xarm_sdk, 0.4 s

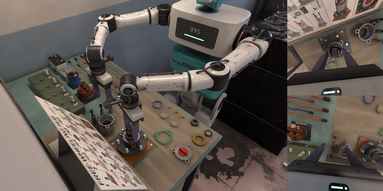R 531 -236 943, 0 0 -100, 5 100 0, 85. L 572 -6 927, 0 0 -100, -30 -95 0, 59. Base. Camera 919 358 1602, -56 -47 -68, -65 76 1
right.set_servo_cartesian([530.8, -236.5, 943.1, -179.8, -0.1, 177.0])
right.set_gripper_position(564)
left.set_servo_cartesian([572.5, -6.1, 926.8, -179.9, -0.1, -17.5])
left.set_gripper_position(393)
base.move(0.0, 0.0, 0.0)

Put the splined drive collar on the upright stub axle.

right.set_servo_cartesian([531.4, -235.3, 944.0, -179.8, -0.1, 177.0])
left.set_servo_cartesian([572.6, -6.2, 928.8, -180.0, 0.0, -18.0])
